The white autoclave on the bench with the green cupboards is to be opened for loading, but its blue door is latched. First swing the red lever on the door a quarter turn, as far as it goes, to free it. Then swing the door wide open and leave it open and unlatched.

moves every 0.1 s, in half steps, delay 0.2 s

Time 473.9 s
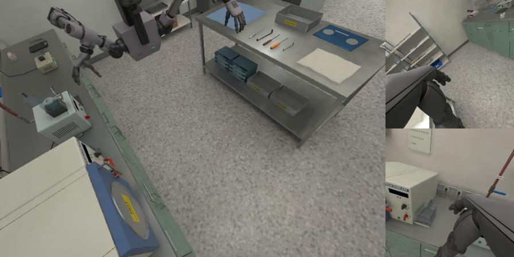C557 R333647440512592462415489448096t515488623i526605624m505606625r484606622l460602603e288600524 L544647531500600500441500580096t515512623i526395624m505394625r484394622l460398603e480607612

hold
B501502498
B503506494
B507512487
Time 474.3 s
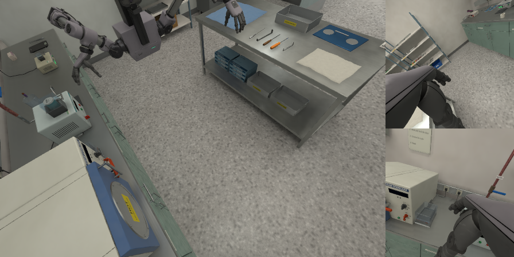C557 R333647440512592462415489448096t515488623i526605624m505606625r484606622l460602603e288600524 L544647531500600500441500580096t515512623i526395624m505394625r484394622l460398603e480607612

B511518480
B514525473
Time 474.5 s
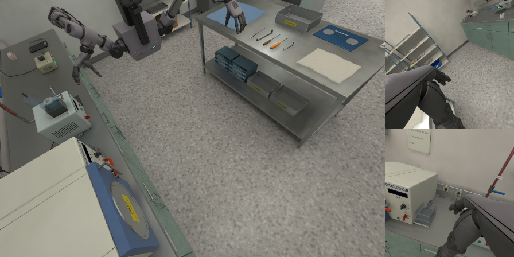C557 R333647441511592462414489450096t515488623i526605624m505606625r484606622l460602603e289600526 L546647528500600500442500581096t515512623i526395624m505394625r484394622l460398603e483607611

B517530467
B520535461
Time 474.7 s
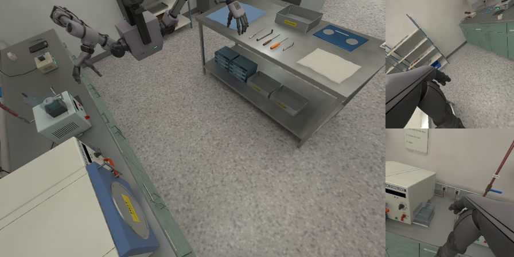C557 R333647442510592461413489452096t515488623i526605624m505606625r484606622l460602603e291600527 L548647524500600500444500583096t515512623i526395624m505394625r484394622l460398603e486607609

B524540455
B527545450
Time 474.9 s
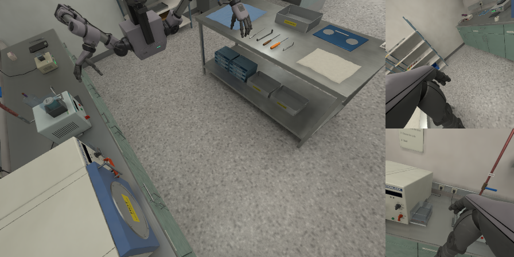C557 R334647447508592461410489458096t515488623i526605624m505606625r484606622l460602603e298600535 L554647513500600500450500587096t515512623i526395624m505394625r484394622l460398603e499607601

B529549446
B532553441
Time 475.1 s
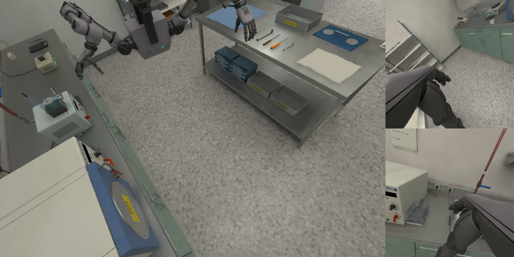C557 R335647451505592460407490464096t515488623i526605624m505606625r484606622l460602603e305600541 L559647501500600500456500590096t515512623i526395624m505394625r484394622l460398603e510607593

B534556437
B536558434
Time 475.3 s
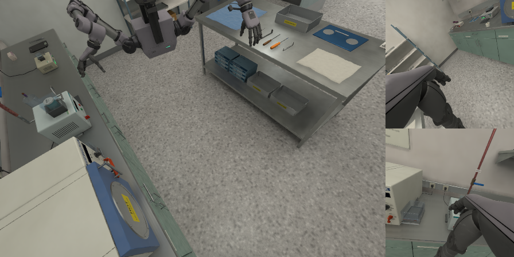C557 R336647456502592460404490472096t515488623i526605624m505606625r484606622l460602603e314600549 L563647487500600500464500593096t515512623i526395624m505394625r484394622l460398603e523607583

B538560432
B538561431
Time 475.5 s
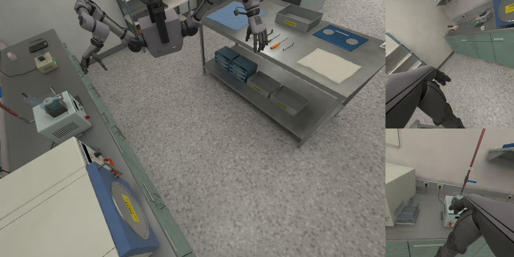C557 R337647460499592460403490479096t515488623i526605624m505606625r484606622l460602603e319600552 L566647474500600500471500596096t515512623i526395624m505394625r484394622l460398603e530607576

B539562429
B539563429
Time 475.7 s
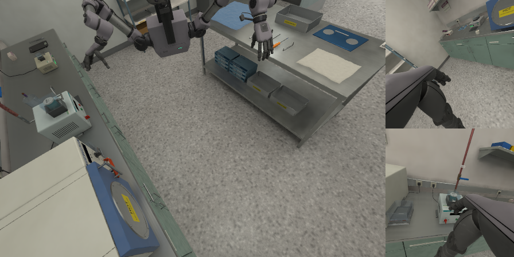C557 R340647465495592460401490489096t515488623i526605624m505606625r484606622l460602603e331600559 L569647457500600500481500598096t515512623i526395624m505394625r484394622l460398603e543607562

B539562430
B539563429
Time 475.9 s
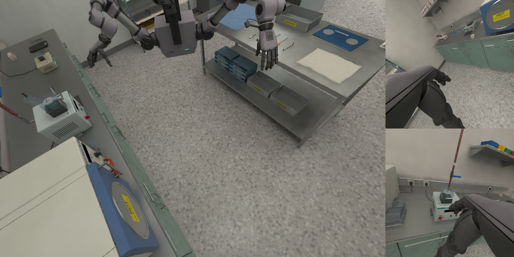C557 R344647472490592461401490502096t515488623i526605624m505606625r484606622l460602603e351600567 L570647433500600500494500600096t515512623i526395624m505394625r484394622l460398603e560607537

B538561432
B536559434
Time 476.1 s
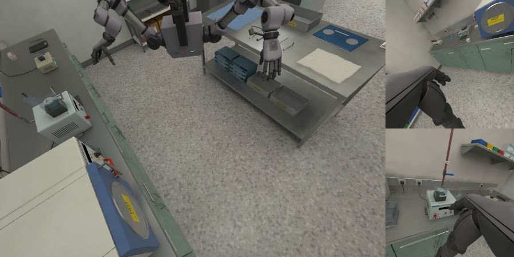C557 R348647477485592463401490513096t515488623i526605624m505606625r484606622l460602603e365600571 L569647414500600500504500600096t515512623i526395624m505394625r484394622l460398603e570607518

B535557436
B533554439
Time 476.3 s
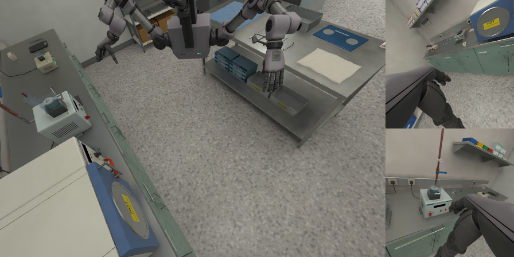C557 R351647480483592464403490520096t515488623i526605624m505606625r484606622l460602603e371600572 L566647401500600500512500599096t515512623i526395624m505394625r484394622l460398603e574607509

B531551442
B528546447
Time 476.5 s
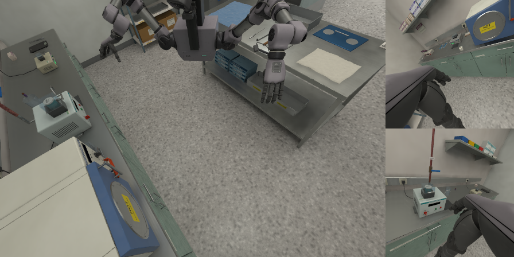C557 R356647485479592466406490531096t515488623i526605624m505606625r484606622l460602603e390600574 L561647381500600500523500597096t515512623i526395624m505394625r484394622l460398603e582607483

B526543452
B523538458
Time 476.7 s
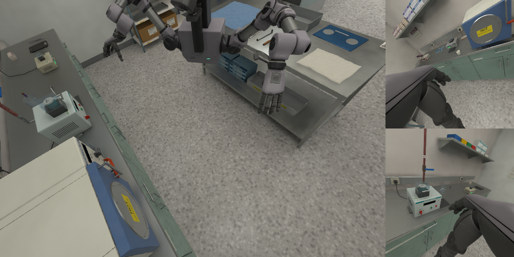C557 R359647488476592468408490539096t515488623i526605624m505606625r484606622l460602603e401600574 L556647368500600500531500595096t515512623i526395624m505394625r484394622l460398603e585607468

B519533464
B516528469
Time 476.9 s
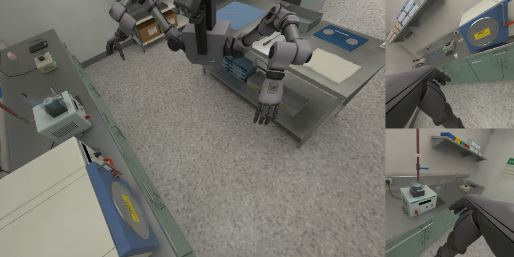C557 R362647489474592469410490543096t515488623i526605624m505606625r484606622l460602603e406600573 L552647360500600500536500593096t515512623i526395624m505394625r484394622l460398603e585607461

B512521476
B509515483
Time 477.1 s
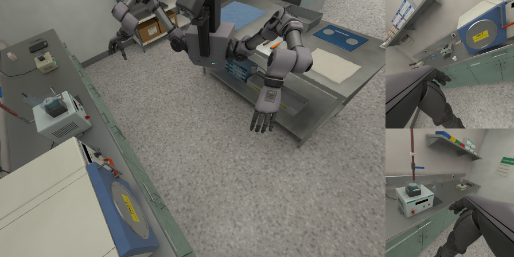C557 R365647490472592471413490549096t515488623i526605624m505606625r484606622l460602603e416600571 L547647350500600500541500591096t515512623i526395624m505394625r484394622l460398603e587607446

B505510489
B502505495
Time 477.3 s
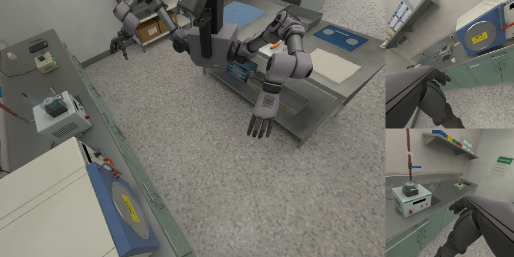C557 R366647491472592472415489551096t515488623i526605624m505606625r484606622l460602603e420600571 L544647346500600500544500590096t515512623i526395624m505394625r484394622l460398603e587607441

B502507492
B505515482
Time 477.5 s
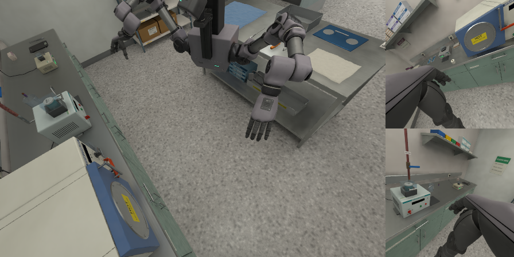C557 R367647492471592472415489552096t515488623i526605624m505606625r484606622l460602603e421600571 L543647345500600500545500589096t515512623i526395624m505394625r484394622l460398603e587607439

B510526468
B515537456
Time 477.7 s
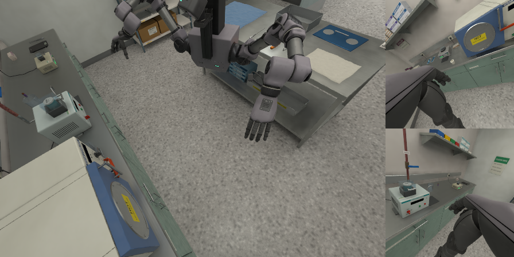C557 R368647494471592473416489554096t515488623i526605624m505606625r484606622l460602603e424600571 L541648343500600500547500588096t515512623i526395624m505394625r484394622l460398603e587607436

B518546445
B521552437
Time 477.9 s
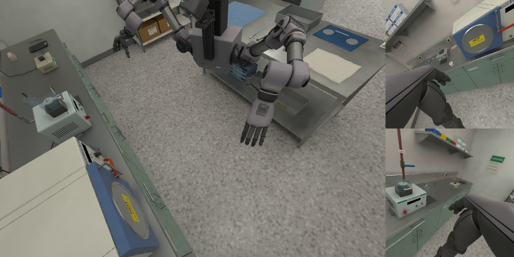C557 R370647496470592474419489557096t515488623i526605624m505606625r484606622l460602603e427600571 L537647338500600500550500586096t515512623i526395624m505394625r484394622l460398603e587607432

B524558428
B526562424
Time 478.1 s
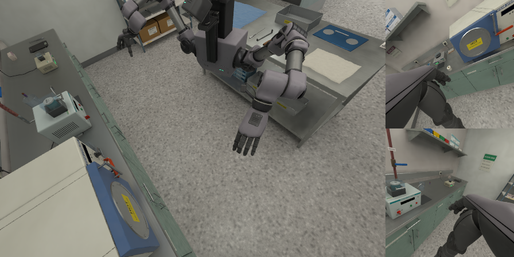C557 R377647501467592477425489566096t515488623i526605624m505606625r484606622l460602603e444600569 L526647326500600500559500580096t515512623i526395624m505394625r484394622l460398603e585607411

B527563422
B528563422
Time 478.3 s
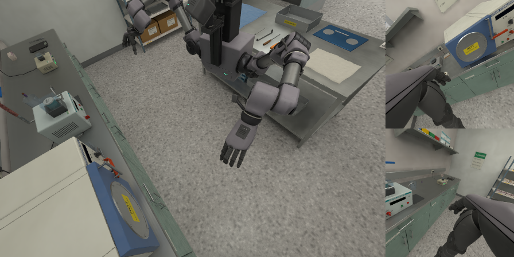C557 R385647506465592481433490574096t515488623i526605624m505606625r484606622l460602603e459600567 L513647315500600500568500573096t515512623i526395624m505394625r484394622l460398603e581607394

B526560425
B525558428
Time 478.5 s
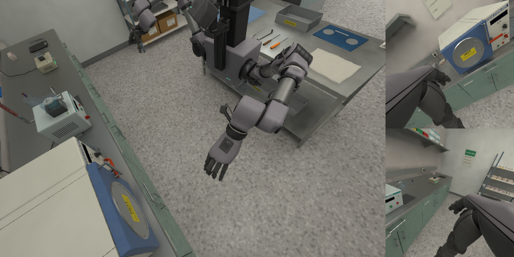C557 R393647510463592485442490581096t515488623i526605624m505606625r484606622l460602603e473600562 L498647306500600500576500565096t515512623i526395624m505394625r484394622l460398603e575607376

B523554433
B519547442
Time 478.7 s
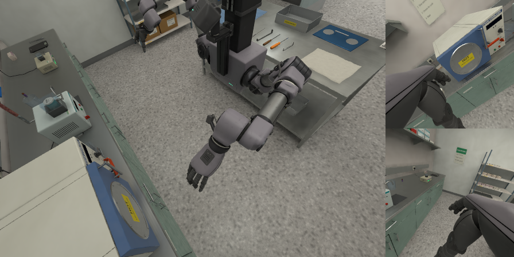C557 R401647513461592489451490587096t515488623i526605624m505606625r484606622l460602603e487600556 L484647299500600500583500556096t515512623i526395624m505394625r484394622l460398603e568607360

B515538453
B511530463
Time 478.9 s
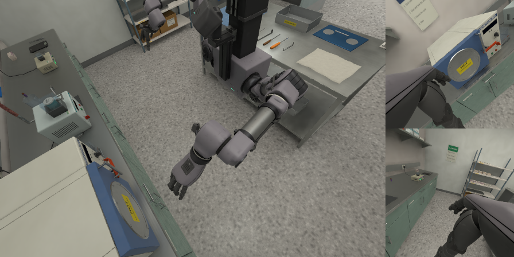C557 R408647514460592492459490591096t515488623i526605624m505606625r484606622l460602603e497600549 L471647293500600500587500549096t515512623i526395624m505394625r484394622l460398603e560607347

B508520475
B504510488
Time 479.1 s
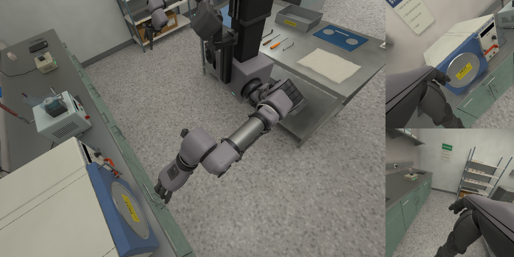C557 R412647515460592495465490593096t515488623i526605624m505606625r484606622l460602603e503600545 L463647291500600500590500544096t515512623i526395624m505394625r484394622l460398603e555607340

hold
hold
